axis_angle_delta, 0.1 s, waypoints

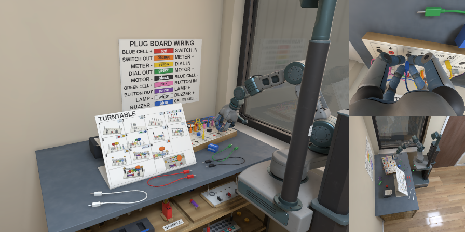R 542 -60 80, 47 5 -88, 40 88 26, 17, tips 0 -18 157, 18 0 158, 0 18 157, -18 0 158. Base. Camera -468 866 610, 81 -49 -33, -51 -86 2

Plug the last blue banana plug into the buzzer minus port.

position: 0.0 0.2 -0.5; rotation: -0.85 0.03 -0.53 0.8; gripper: 0.2; thumb: 0.0 0.0 0.1; index: 0.0 0.0 0.0; middle: 0.0 -1.6 -0.9; ring: 1.7 0.0 -0.9
base: 0.0 0.0 0.0
